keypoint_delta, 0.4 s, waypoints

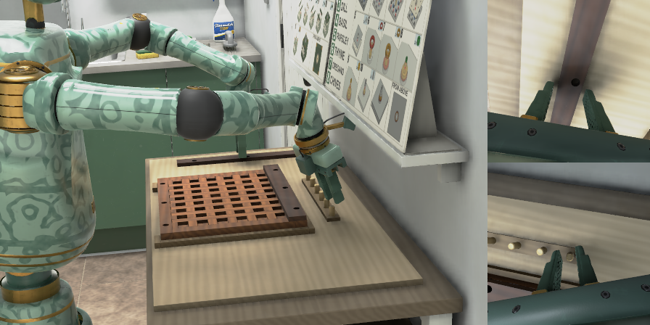R 156 542 1590, 30 94 17, 49 0 -87, 22. L -37 569 2069, 0 100 0, 11 0 -99, 46. Base. Camera 606, -2 28 96, 100 5 0

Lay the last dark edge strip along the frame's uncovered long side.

R500500500 L499512499497500540505500461 B500500500
